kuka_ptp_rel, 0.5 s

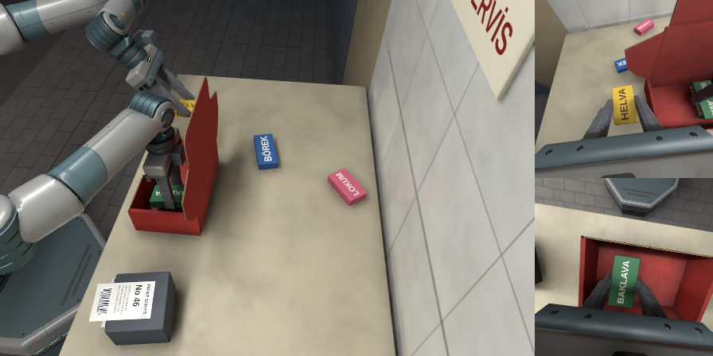R joints 94 17 -90 84 -87 92 -113, 656 -38 51, 0 0 -100, 0 100 0, 54. L joints 92 44 -80 125 60 -93 78, 645 202 139, 61 3 -79, 2 -100 -2, 49. Torso joints 534. Base. Camera 934 -628 815, -5 66 -75, 100 9 1

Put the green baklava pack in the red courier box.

R: PTP_REL {A1 -1.09, A2 0.04, A3 -0.49, A4 0.11, A5 -0.95, A6 -0.91, A7 0.04}
R: GRIP(52.3)
L: GRIP(47.3)
